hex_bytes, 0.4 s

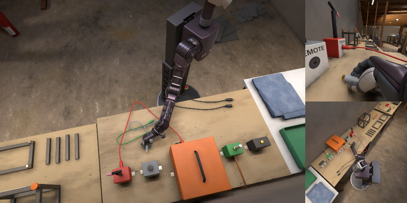R -82 1258 265, -12 74 -67, -98 -19 -3, 15, tips 14 24 105, 20 51 106, 5 52 106, -9 34 55, -18 33 50. Base. Camera 2123, -3 90 44, 100 3 0

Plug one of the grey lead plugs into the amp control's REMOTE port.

9468307749337ED7EFFFE8219137987EA7C27D07F77807BF8008007D880A8007E6800800800
